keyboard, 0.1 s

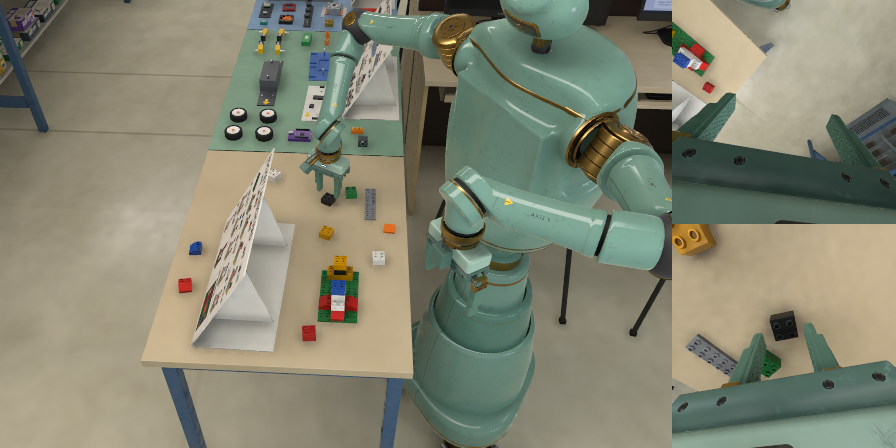R -16 1165 1325, 0 100 2, -86 -1 51, 47. L 204 838 701, 0 100 -1, 47 0 -88, 110. Base. Camera 1213, 0 70 71, 100 0 0

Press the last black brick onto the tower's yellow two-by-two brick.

-
